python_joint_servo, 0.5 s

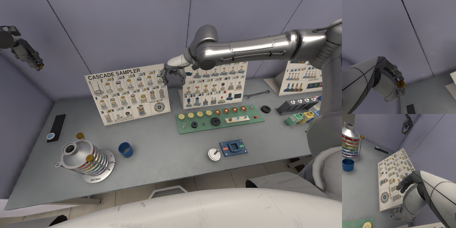R joints 79 63 -80 122 76 -44 21, 601 -100 1072, 0 0 -100, 51 86 0, 57, tips 13 14 134, 25 88 136, 7 88 135, -11 44 71. L joints 49 68 -29 95 55 -82 44, 718 489 1153, 0 0 -100, -96 -27 0, 15, tips 16 -35 133, 26 -67 135, 6 -65 135, -11 -47 60. Torso joints 794. Base. Camera 129 -10 1483, 58 -9 -81, -16 -99 0
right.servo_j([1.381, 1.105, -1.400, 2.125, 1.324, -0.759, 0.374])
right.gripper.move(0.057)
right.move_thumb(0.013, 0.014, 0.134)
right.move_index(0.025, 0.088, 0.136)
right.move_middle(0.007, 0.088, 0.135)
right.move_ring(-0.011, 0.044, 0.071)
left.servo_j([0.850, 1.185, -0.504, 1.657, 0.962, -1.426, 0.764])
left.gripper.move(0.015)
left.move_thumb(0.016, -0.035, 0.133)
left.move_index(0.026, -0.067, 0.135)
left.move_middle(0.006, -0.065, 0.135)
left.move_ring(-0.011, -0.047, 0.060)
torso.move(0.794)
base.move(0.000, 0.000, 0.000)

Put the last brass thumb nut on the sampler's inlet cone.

right.servo_j([1.379, 1.116, -1.398, 2.137, 1.319, -0.757, 0.378])
right.move_thumb(0.012, 0.014, 0.134)
right.move_middle(0.007, 0.087, 0.135)
left.servo_j([0.846, 1.191, -0.500, 1.674, 0.962, -1.432, 0.773])
left.gripper.move(0.001)
left.move_thumb(0.017, -0.058, 0.125)
left.move_index(0.024, -0.053, 0.130)
left.move_middle(0.006, -0.056, 0.130)
left.move_ring(-0.011, -0.046, 0.060)
base.move(-0.021, -0.021, 0.024)
